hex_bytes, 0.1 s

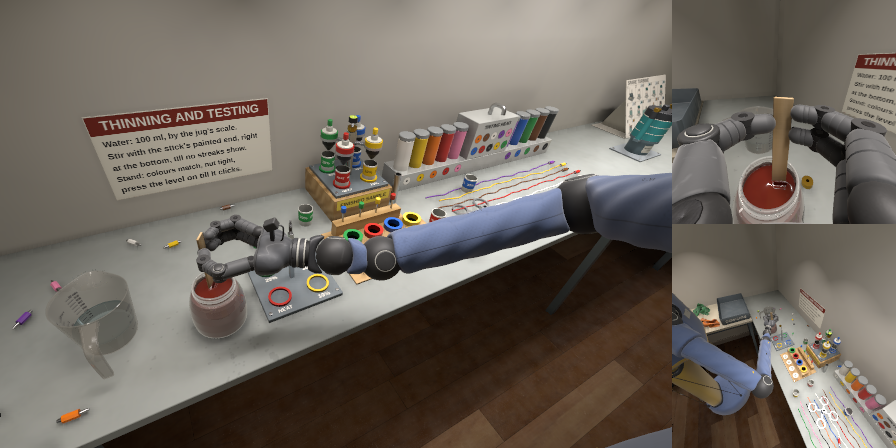R -234 476 488, -100 0 3, 3 0 100, 16, tips 0 -22 159, 15 17 160, -15 17 160. Base. Camera 695, 4 63 77, 100 -7 0

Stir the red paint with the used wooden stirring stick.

7FD76E7F9800800800FDF8008008008008008008008008007FF8007FD
